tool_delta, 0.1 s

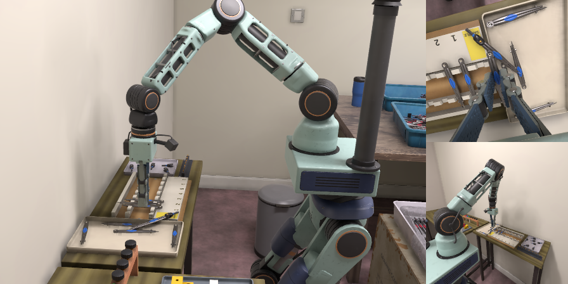R -171 586 1197, -1 100 -1, -2 -1 -100, 13. Base. Camera 1471, 1 33 94, 100 -4 0

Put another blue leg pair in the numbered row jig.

R503440499501501502495 B500500500
